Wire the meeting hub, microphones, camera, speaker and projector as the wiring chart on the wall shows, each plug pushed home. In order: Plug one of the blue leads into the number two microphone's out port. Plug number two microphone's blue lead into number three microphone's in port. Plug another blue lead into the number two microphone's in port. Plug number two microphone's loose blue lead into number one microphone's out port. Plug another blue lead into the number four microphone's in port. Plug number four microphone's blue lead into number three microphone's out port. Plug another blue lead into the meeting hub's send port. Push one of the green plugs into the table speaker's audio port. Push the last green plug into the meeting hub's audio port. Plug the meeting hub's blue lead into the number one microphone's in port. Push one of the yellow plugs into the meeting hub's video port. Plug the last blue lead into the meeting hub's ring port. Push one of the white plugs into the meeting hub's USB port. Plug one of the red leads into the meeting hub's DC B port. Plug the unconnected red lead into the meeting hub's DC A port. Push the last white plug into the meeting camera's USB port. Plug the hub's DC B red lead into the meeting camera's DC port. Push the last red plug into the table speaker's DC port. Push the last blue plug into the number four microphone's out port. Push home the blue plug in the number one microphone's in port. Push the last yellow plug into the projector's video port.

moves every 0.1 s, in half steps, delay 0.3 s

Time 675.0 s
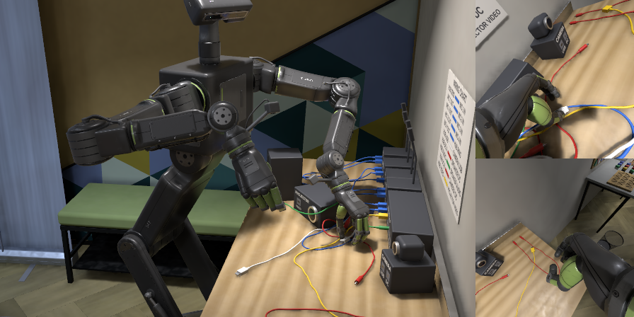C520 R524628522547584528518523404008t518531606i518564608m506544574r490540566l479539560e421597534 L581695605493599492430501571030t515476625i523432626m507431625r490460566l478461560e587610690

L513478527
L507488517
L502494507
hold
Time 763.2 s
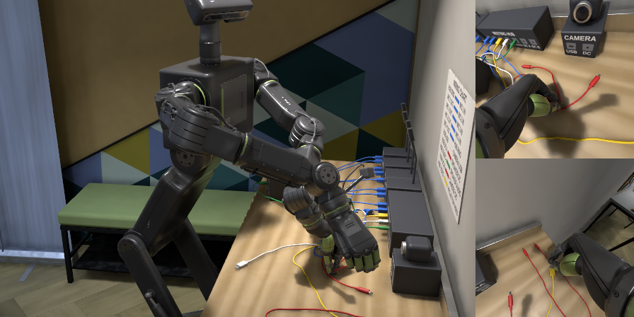C520 R573663514530594519534508406000t510546623i521548623m507544568r490541561l478540555e478588528 L562698565499594466417480448000t514457625i519448626m506455562r490457556l478458551e551627642

Lt504486495i503515494
Lr499499500
L502496504t504488496i501511496m500501502r499500501l500500501
L505496507497502500500t502500499i498499499m500501506r500501502
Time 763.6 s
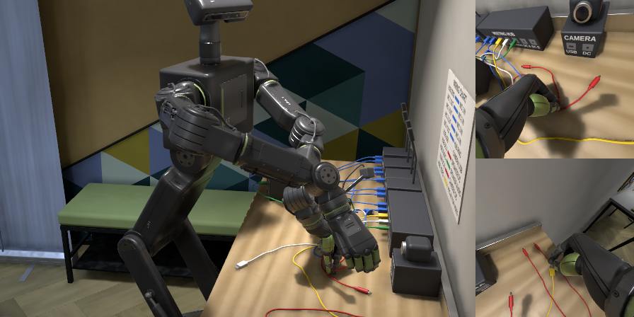C520 R573663514530594519534508406000t510546623i521548623m507544568r490541561l478540555e478588528 L562698565499594466417480448000t512458625i517448626m506455562r490457556l478458551e551627642

L508494507496504499500t502511499i497487500m500503508r500504506l501503505
L511492509495506496500t503513499i498484500m500500506r500502505l501502505
L514480512493508496500t502513499i497485500m500500506r500501504l500501503
Ri501500500 L515468516491512498500t500507500i498493500m500499504r500500502l500500502
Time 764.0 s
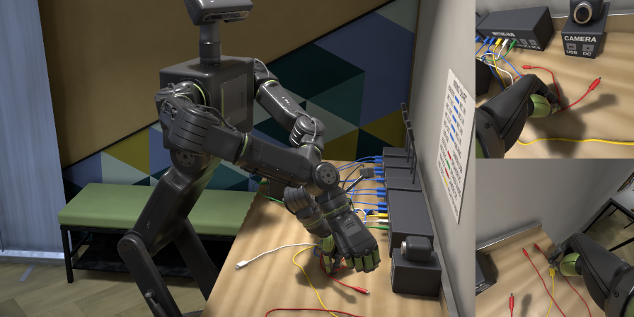C520 R573663514530594519534508406000t510546623i521548623m507544568r490541561l478540555e478588528 L563697566498594465417480449000t512460625i517449625m506456565r490458557l478458552e552627643

L517460517490514499500t500502500i499499500m500500502r500500502l500500502
L517456517489514501500i500501500m500500501r500500502
L521454531490514499500r500500502l501500502
L525452551493514499500r500500502e557484565
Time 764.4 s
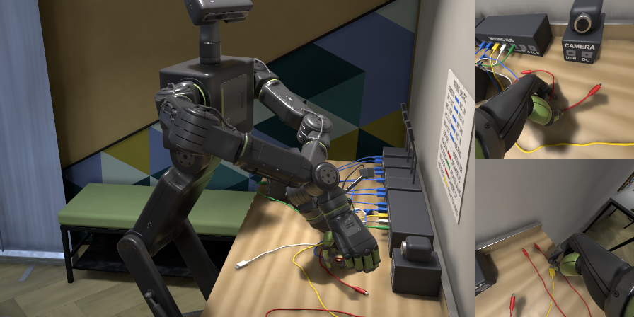C520 R573663514530594519534508406000t510546623i522548623m507544568r490541561l478540555e478588528 L566694567498592461413479455013t515473624i515433625m507457573r490460562l478460556e559626647

Ri499500500 L531454572494512500500e559484578
L533458584497510500500l500500501e556482588
L535458591497508500500
L532460591498508499500
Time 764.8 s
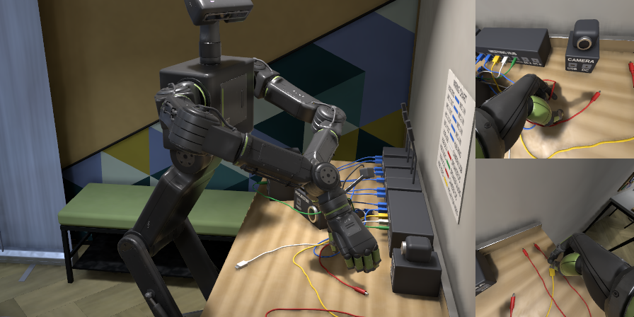C520 R573663514530594519534508406000t510546623i522548623m507544568r490541561l478540555e477588528 L570684574494589455409477466013t515473624i515433625m507457574r490460565l479461559e571622659

L531462593498510499500
L534460593498510499500
L532462588498508499500
L528464580499508502500
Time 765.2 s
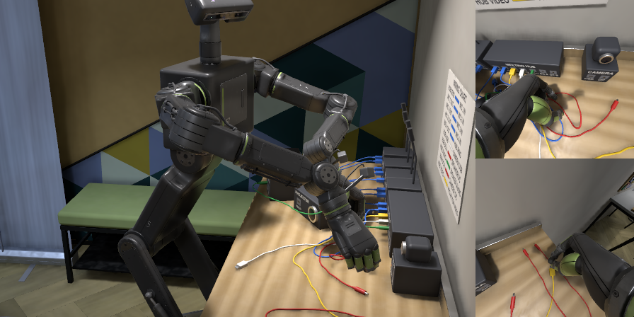C520 R573663514530594519534508406000t510546623i521548623m507544568r490541561l478540555e477588528 L578676592491588454407476472013t515473624i515433625m507457574r490460566l479461559e582618678

L522472564499506502500
L516480546500504500500
L507490525
hold
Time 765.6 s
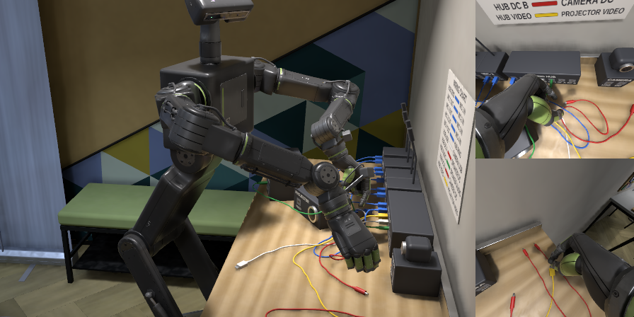C520 R573663514530594519534508406000t510546623i521548623m507544568r490541561l478540555e477588527 L584668610488588453405476479013t515473624i515433625m507457574r490460566l479461560e587612700

hold
L499498502
hold
hold
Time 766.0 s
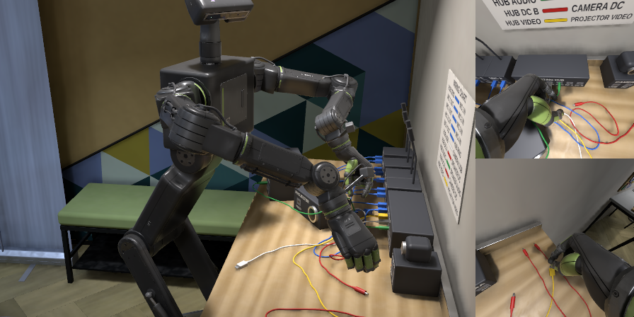C520 R573663514530594519534508406000t510546623i521548623m507544568r490541561l478540555e477588527 L587665616488588453405476480013t515473624i515433625m507457574r490460566l479461560e587609707

Rt501500501i500501501
Rt499492503i499510503
Rt501478504i499526505m500500502r500500501l500500501
Rt500456500i499542503m500499504r500500502l500500502
Rt501452497i499540499m500500505r500499505l501499503
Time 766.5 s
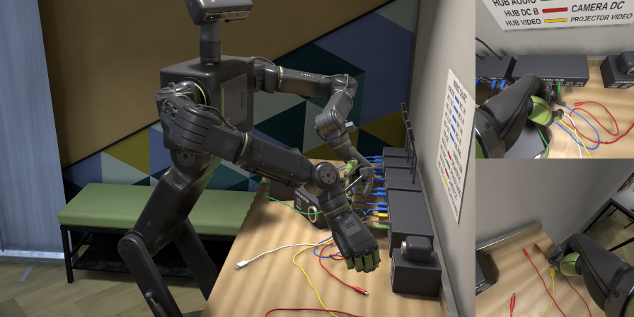C520 R573663514530594519534508406000t509545624i521549624m507544568r490541561l478540555e477588527 L587665616488588453405476480013t515473624i515433625m507457574r490460566l479461560e587609707

Rt503464495i498533495m500500504l501499503
Rt504480496i497518496
Rl500500502
Ri498502499
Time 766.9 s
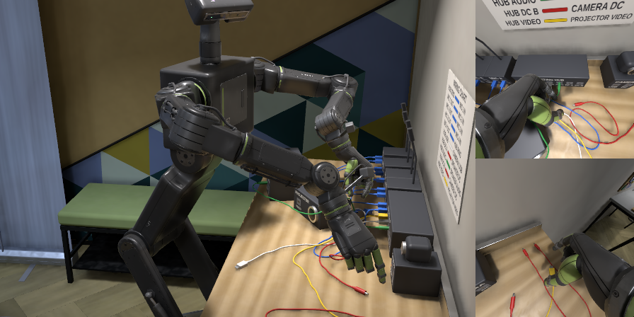C520 R573663514530594519534508406053t510500625i520593627m507544573r491540564l479539557e477588527 L587665616488588453405476480013t515473624i515433625m507457574r490460566l479461560e587609707

Rt501499500
Ri499500500
Ri499500500
hold
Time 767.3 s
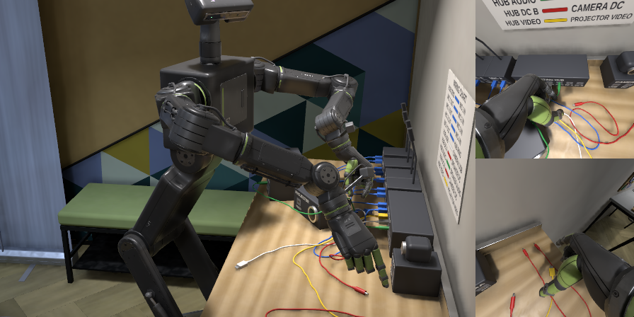C520 R573663514530594519534508406072t514487622i517606624m507544574r490540566l479539560e477588527 L587665616488588453405476480013t515473624i515433625m507457574r490460566l479461560e587609707

Rt501501500i499499500
R499498510499498502500t501515502i499485502 L501496508
R500498524497490503500t501517499i499482497 L506488524498498499500
R505498546496480505500t500516496i499484495 L513478546498496499500
R510502574496468502500t500512489i501486483 L521466571497494500500
R515506595496460499500t500511485i501489486 L525458590496492499500
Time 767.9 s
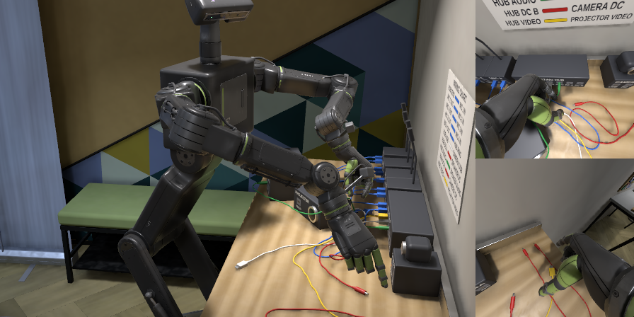C520 R573663514529594519534508406067t515491623i515602624m507544574r490540566l479539560e478588528 L587665617488588454405476480013t515473624i515433625m507457574r490460566l479461560e587609708

R519512606495454496500t501511487i501490490 L528456599496492499500
R522514612498452493500t501513492i501490497e528504508 L530454600498492499500
R524516613499452492500t501510497i501495499 L530454603498492499500
R523514608501454490500t501504499i501495500 L530454600497492497500
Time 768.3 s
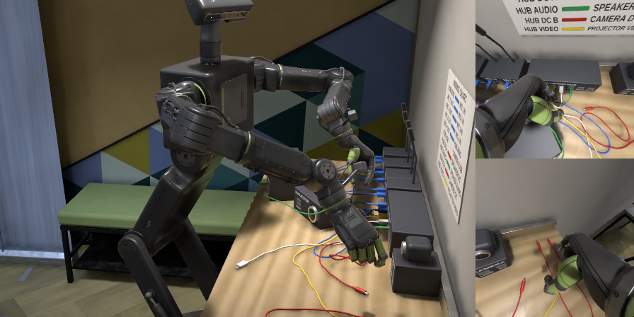C520 R575664528523595522554506416034t516512614i516578610m507544574r490540566l479539560e479588528 L591659630490587451406476477013t515473624i515433625m507457574r490460566l479461560e585606723

R523516608502454491500i500496500 L528454599496490499500
R523518608505452491500 L528452599497490500500
R525520606505452491500t500502500i500498500 L528452599498492499500
R524524603505454491500t500504500e556510527 L530454600498492499500
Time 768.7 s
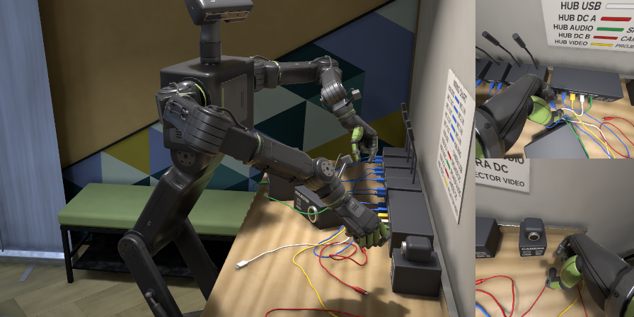C520 R580668552520594528579501439018t517524606i517570607m507544574r490540566l479539560e485590529 L598649651495586449407477471013t515473624i515433625m507457574r490460566l479461560e576600745

R524532603505454494500t500501500i500498500 L530452600497492497500
R522544591505460497500t500507498i501491497m500500498r500500499l500500498 L527454597497492497500
R517562565504470501500t500501499i500498499m499500500r499500500l500500499 L526454592497492497500
R510574540503480503500t500501501i499503501m500500501l500500501 L523460581498492499500
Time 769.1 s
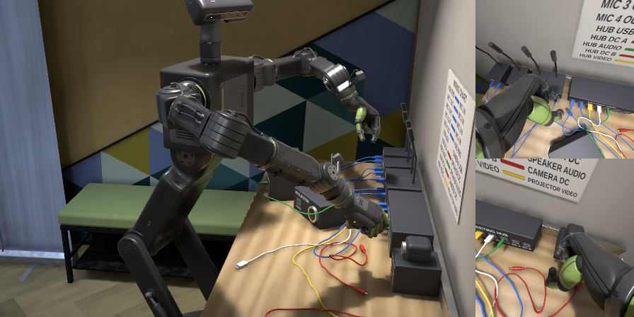C520 R586673575514592537596497471015t517525606i517567608m507544574r490540566l479539560e495593534 L605640672499585447409477466013t515473624i515433625m507457574r490460566l479461560e560597763

R505556515502490501500i499505502r500500501l500500501 L515472556498494499500
R499538502 L508482531
R497516497 L501490511500498500500
hold
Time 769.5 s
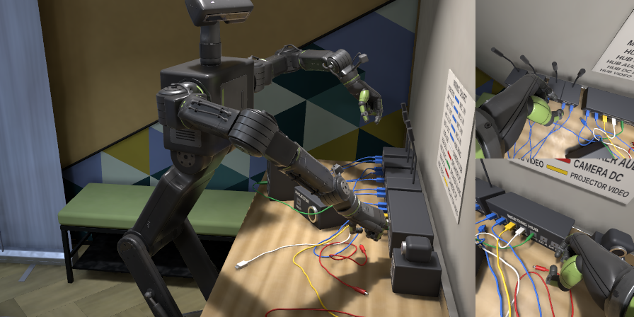C520 R590685591504591542600498494011t517528605i518564607m506544574r490540565l479539559e510596543 L612631692503583445411477461013t515473624i515433625m507457574r490460566l479461560e545596772

hold
hold
hold
hold
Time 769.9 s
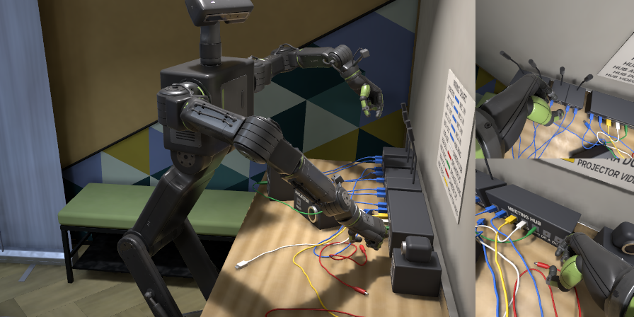C520 R590691591503591542600498496012t517527607i517566608m507544575r490540566l478539560e511600545 L613628697504583445412477459013t515473624i515433625m507457574r490460566l479461560e543596774

hold
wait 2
R497498497 L495496496
R495498496
L495496496
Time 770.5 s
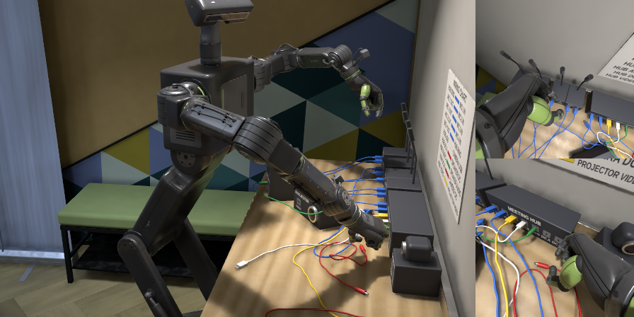C520 R590691591504591542600498496012t517527607i517566608m507544575r490540566l478539560e511600545 L613629697504583445412477459013t515473624i515433625m507457574r490460566l479461560e543596774

hold
hold
hold
R493488499
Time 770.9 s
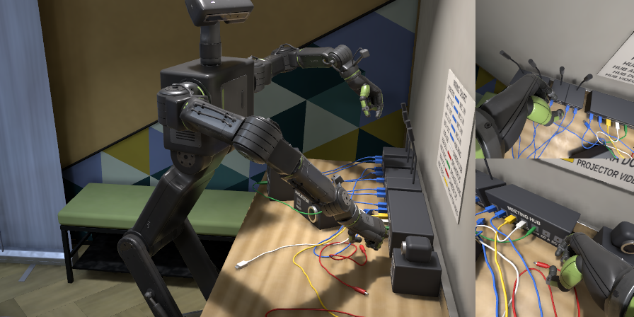C520 R590691591504591542600498495012t517527607i517566608m507544575r490540566l478539560e511600544 L613628696504583445412477459013t515473624i515433625m507457574r490460566l479461560e543596773

R490480499
R494484500
R502494504
R503506503
R502516501
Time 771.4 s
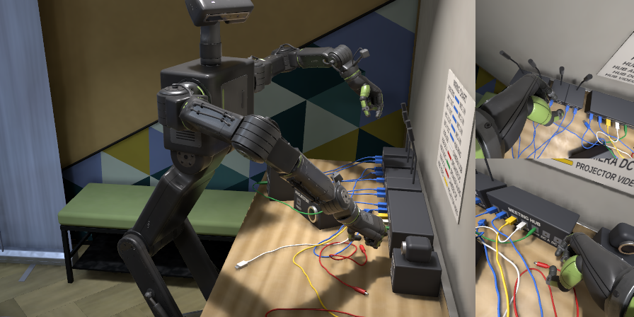C520 R589689591504591542600498495012t517527607i517566608m507544575r490540566l478539560e510599543 L613628696504583445412477459013t515473624i515433625m507457574r490460566l479461560e543596773

hold
R497502500500500500500
hold
hold
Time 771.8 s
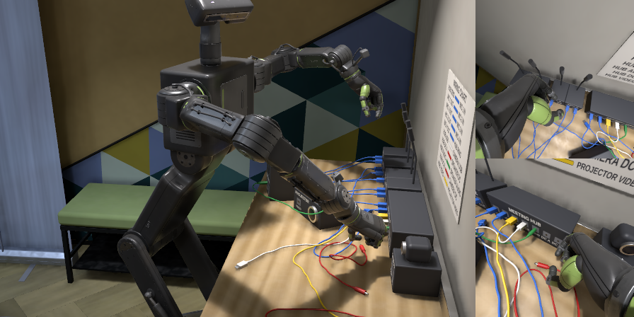C520 R590690591503591542600498496012t517527607i517566608m507544575r490540566l478539560e511599544 L613628696504583445412477459013t515473624i515433625m507457574r490460566l479461560e543596773

hold
R496510510500496500500
R496520523500492500500
R496530529500490500500
R498534527500490500500
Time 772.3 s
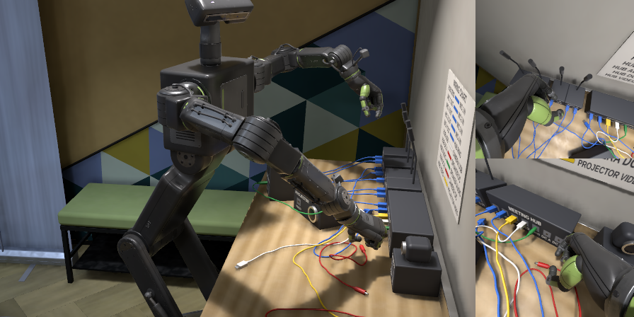C520 R590690591503591542600498496012t517527607i517566608m507544575r490540566l478539560e511600545 L613628696504583445412477459013t515473624i515433625m507457574r490460566l479461560e543596773

R497532516
R498524506500498500500
R497520500
R497518500
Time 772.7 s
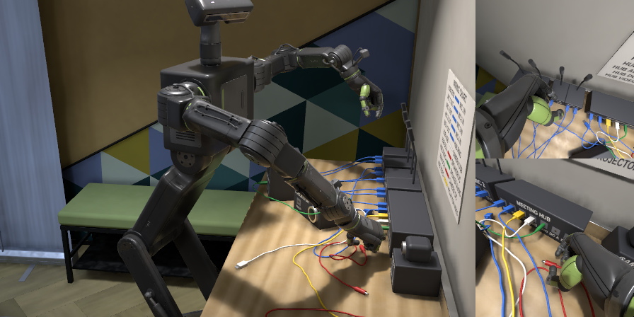C520 R589697597500591542600499502012t517527607i517566608m507544575r490540566l478539560e515603549 L613628696504583445412477459013t515473624i515433625m507457574r490460566l479461560e543596773

R496512499
hold
Rt499500501
hold
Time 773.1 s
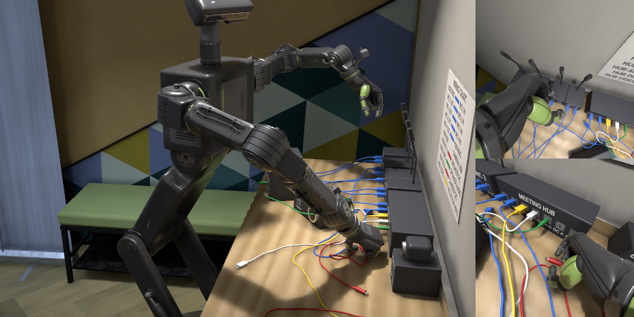C520 R589701598500591542600499503012t518528606i517566608m507544575r490540566l478539560e516607550 L613628696504583445412477459013t515473624i515433625m507457574r490460566l479461560e543596773

hold
R500506500t499499502i501495500
hold
R502504501t499499501i501495500
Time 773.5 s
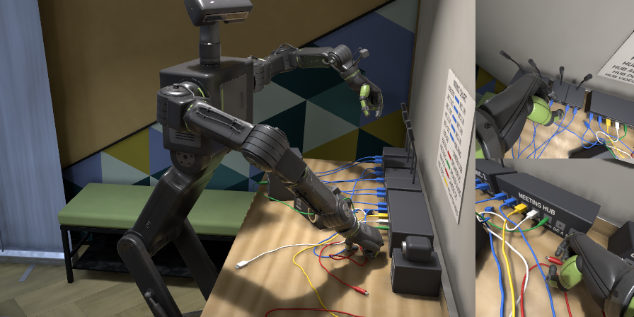C520 R589701598500591542600499503012t519528605i517566608m507544575r490540566l478539560e516607550 L613628696504583445412477459013t515473624i515433625m507457574r490460566l479461560e543596773

Ri501495500
Ri500495500
Ri500495500
Ri500495500
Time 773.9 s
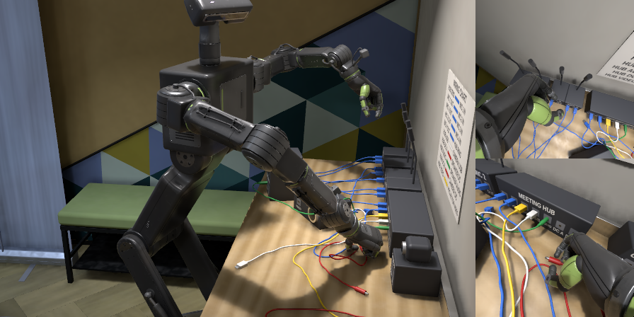C520 R589701598500591542600499503010t519528606i518562608m507544575r490540566l478539560e516607551 L613628696504583445412477459013t515473624i515433625m507457574r490460566l479461560e543596773

Ri501495499
Ri501495499
Ri501495499
hold
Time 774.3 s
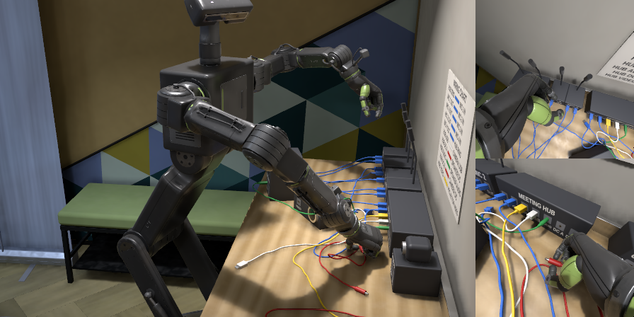C520 R590701598500591542600499503007t519527605i519556608m507544575r490540566l478539560e516607551 L613628696504583445412477459013t515473624i515433625m507457574r490460566l479461560e543596773

Rt499502501i500498499
Rt500510498i502492495m500500497r500500498l500500498
Rt501516495i503487491r500500497l501500497
Rt501517493i504484489m500500497
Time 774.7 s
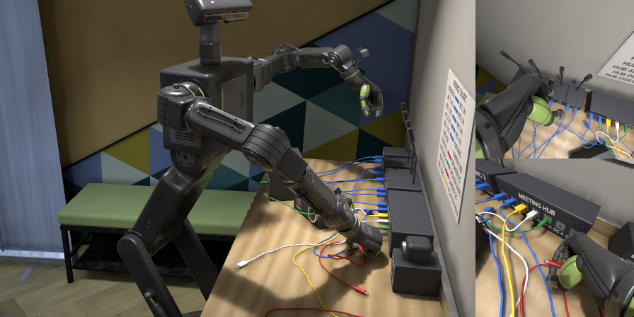C520 R590701598500591542600499503005t518527605i520551608m507544575r490540566l478539560e516607551 L613628696504583445412477459013t515473624i515433625m507457574r490460566l479461560e543596773

Rt500517491i504482487m500500497r500500497l501501497
R499504502m500500497r500500497
R497490500t500517490i505481485m500500497l500500498
R497476500498504499500m500500497r500500497l500500498
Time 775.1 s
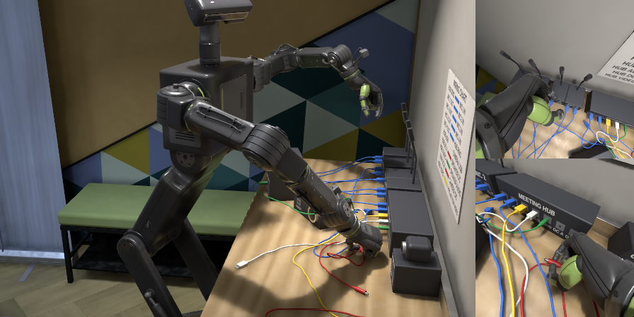C520 R589701598500591542600499503001t520532607i519552609m507544572r490540564l479539557e516606551 L613628696504583445412477459013t515473624i515433625m507457574r490460566l479461560e543596773

R495464496496512499500t500516490i504482486m500500497l500500498
R489462488494522500500t499511493i503485489m500500497r500501497l500501498
R489468488494536500500t499507495i503488492m500500497r500501497l500501498
R495478490494548500500m500500497e458562485
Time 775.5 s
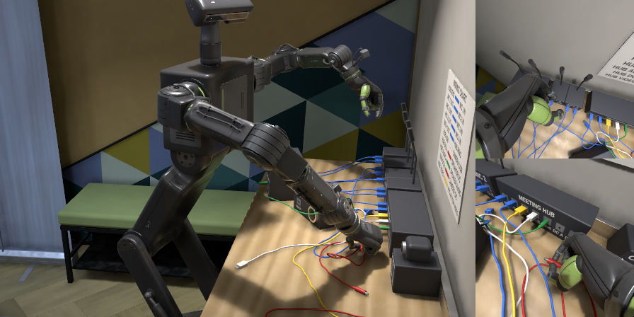C520 R590699598500591542600499502000t519533607i519552610m507544568r490540560l479540554e515606549 L613629696504583445412477459013t515473624i515433625m507457574r490460566l479461560e543596773

R501484496496554499500t500509494i503486491m500501498r499501498l500501499e477554502
R506484502497554497500t500511493i504485489l500501499
R503486505498554499500t500513492i504483488r499502499
R503482505500556497500t500515491i504482487
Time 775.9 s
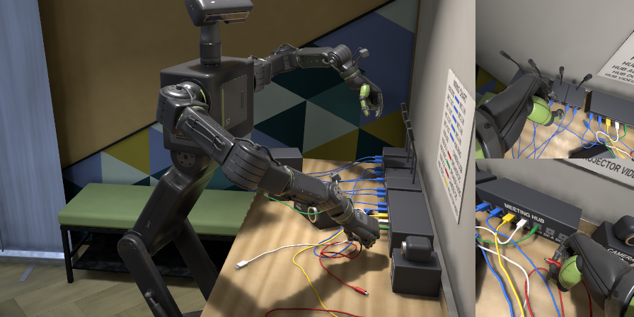C520 R588693596509593537597499478001t519533608i519553610m507544564r491541557l478541552e504616542 L613628696504583445412477459013t515473624i515433625m507457574r490460566l479461560e543595773

R502484504500556497500t501516490i505481485
R502484507500554497500t501517489i505480484
R502484507498554499500e540512545
R502486507500554500500e550494549
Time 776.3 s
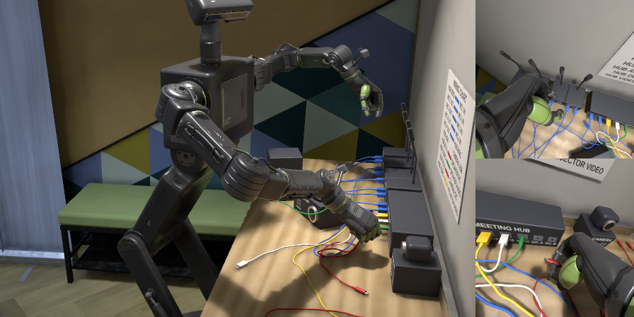C520 R591689596524593529580498441001t519533608i519553610m507545563r490542556l478542551e504624546 L613629696504583445412477459013t515473624i515433625m507457574r490460566l479461560e543595773

R503486508501554498500e556480551
R502486507500556497500e554484554
R499486504498554499500e548484555
R493490505500554500500e544482556
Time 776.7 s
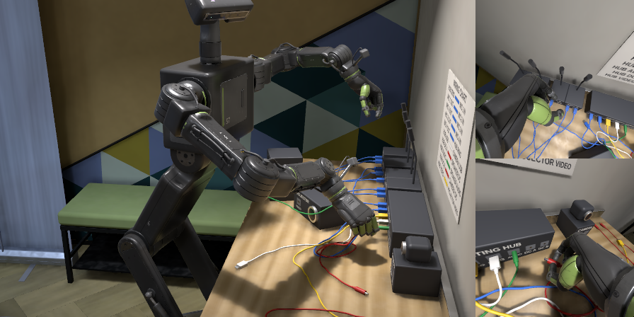C520 R592686597534592517551497414001t519533608i519553610m507545563r490543556l478542551e512627554 L613628696504583445412477459013t515473624i515433625m507457574r490460566l479461560e543595773

R487492502500554497500t500515490i504481485m500500499e539480552
R480502501501550496500t500511493i504484489e532484546
R479524497502542494500t500507495i503488492e521492537
R480544493504530495500e512510532
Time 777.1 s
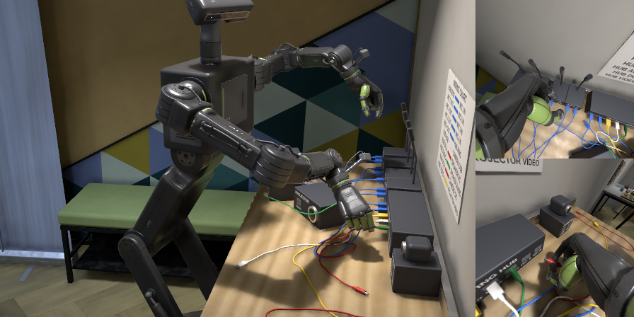C520 R592684598539592502513497401001t519533608i519553610m507545563r490543556l478542551e522623565 L613628696504583445412477459013t515473624i515433625m507457574r490460566l479461560e543595773

R488548492501518498500
R497538495
R500518497
hold
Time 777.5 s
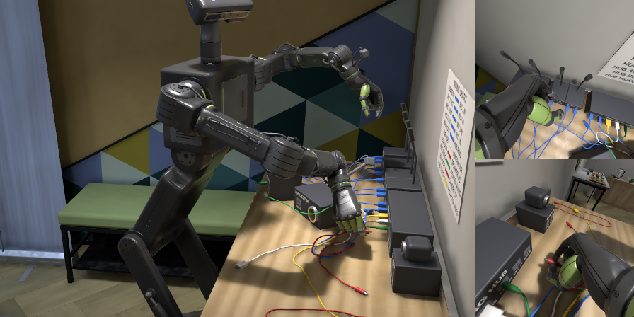C520 R589689597541591491482498402001t519533608i519553610m507545562r490543556l478542551e527621573 L613628696504583445412477459013t515473624i515433625m507457574r490460566l479461560e543595773

R497498500
hold
hold
R511494494500496500500t500509494i503486490m500500501
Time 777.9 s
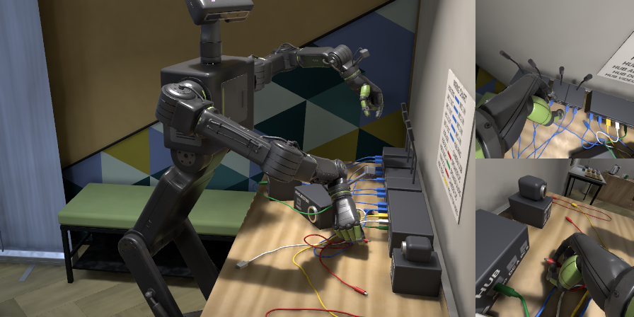C520 R588694597541591489479498402001t519533608i519553610m507545562r490543556l478542551e527624575 L613628696504583445412477459013t515473624i515433625m507457574r490460566l479461560e543595773

R526490488502492501500t500514491i504483487
R536488483502490504500i504482486
R538488483502490504500
R533490486
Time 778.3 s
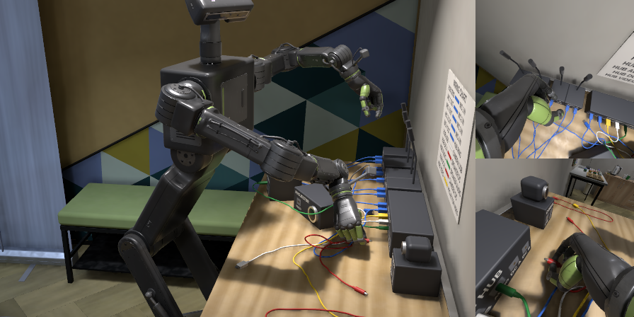C520 R590694596541591490481498402001t519533608i519553610m507545563r490543556l478542551e527624575 L613628696504583445412477459013t515473624i515433625m507457574r490460566l479461560e543595773

R523494491500498500500e502506513
R511496496
hold
hold
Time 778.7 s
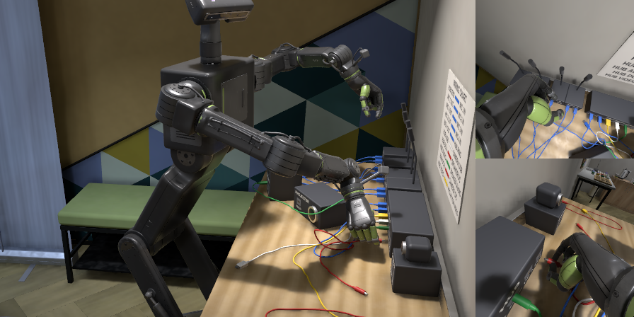C520 R598692593539592493486499401001t519533608i519553610m507545563r490543556l478542551e528621576 L613628696504583445412477459013t515473624i515433625m507457574r490460566l479461560e543595773

hold
hold
hold
hold
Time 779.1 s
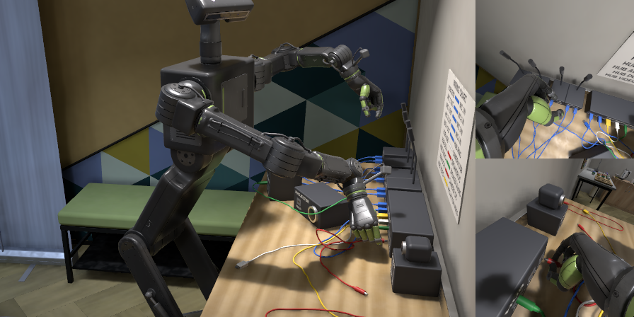C520 R599692593539592493486499401001t519533608i519553610m507545563r490543556l478542551e528622577 L613628696504583445412477459013t515473624i515433625m507457574r490460566l479461560e543595773

hold
hold
hold
hold
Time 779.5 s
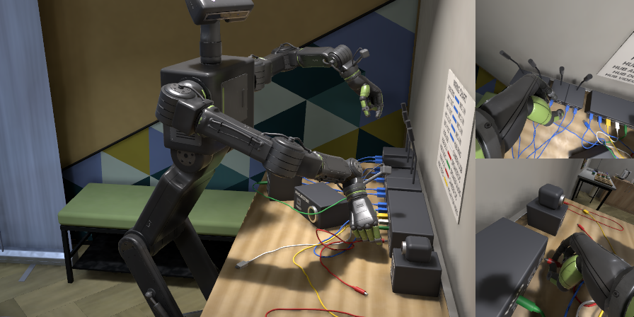C520 R599692593539592493486499401001t519533608i519553610m507545563r490543556l478542551e528622577 L613628696504583445412477459013t515473624i515433625m507457574r490460566l479461560e543595773

R501498496
R504498495e499508504
R505496497e499514507
R504498498e498516509
R504498498e498512509
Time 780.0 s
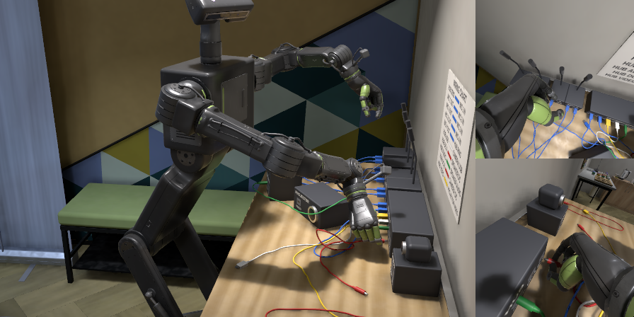C520 R599692592539592493486499401001t519533608i519553610m507545563r490543556l478542551e528622577 L613628696504583445412477459013t515473624i515433625m507457574r490460566l479461560e543595773

R504498498e501508508
R504496498e499510507
R504496498t502518488i505479483e499510507
Rt502520486i506477480e500504506
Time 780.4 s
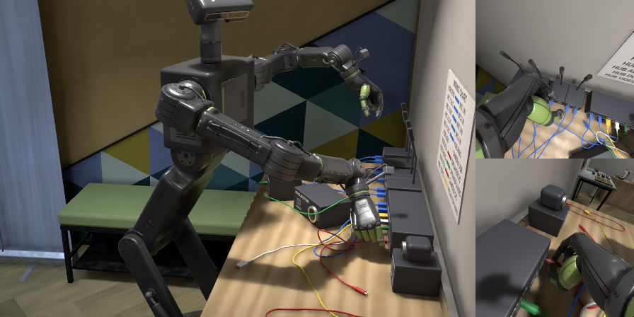C520 R601692592539592493486499401001t519533608i519553610m507545563r490543556l478542551e528625577 L613628696504583445412477459013t515473624i515433625m507457574r490460566l479461560e543595773

Rt502523483i506475477
Rt503526481i507473474
Rt504528479i508471471
Rt504529477i508470469
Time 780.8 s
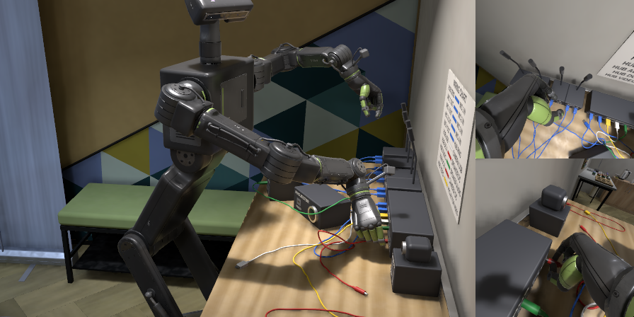C520 R601692592539592493486499401001t518533608i519553610m507545563r490543556l478542551e527627578 L613628696504583445412477459013t515473624i515433625m507457574r490460566l479461560e543595773

hold
hold
R508490497498522499500t504530475i509468465
R513484498498540499500t505530474i510468464
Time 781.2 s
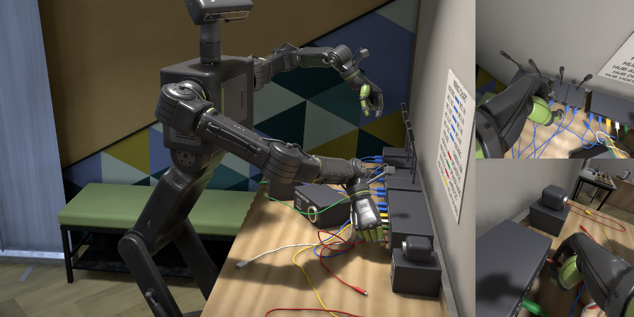C520 R602692592539592494486499401000t518534607i519554610m507545563r490543556l478542551e527627578 L613628696504583445412477459013t515473624i515433625m507457574r490460566l479461560e543595773

R515484495498530499500
R513490491500512497500
R512496489
R513498488
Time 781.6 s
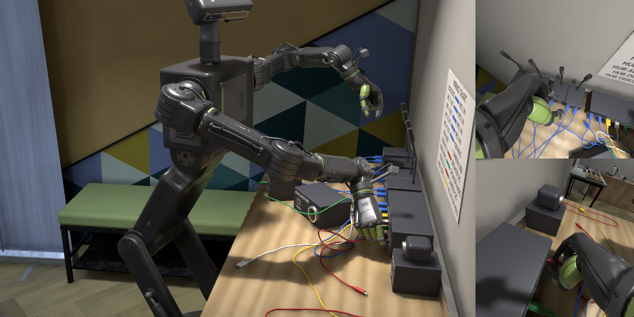C520 R602692593537592488473498404000t516535607i518555610m507545563r490543556l478542551e529627585 L613628696504583445412477459013t515473624i515433625m507457574r490460566l479461560e543595773

R515496489
R516494490
R518492489
R517492486
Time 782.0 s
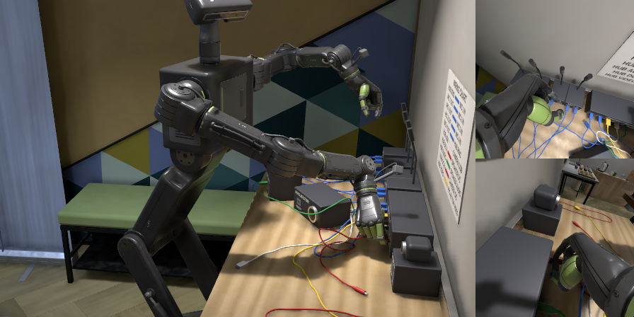C520 R603692593537592487468499405000t516537605i518557610m507545563r490543556l478542551e530627588 L612628696504583445412477459013t515473624i515433625m507457574r490460566l479461560e544595773

R517492486
hold
hold
hold
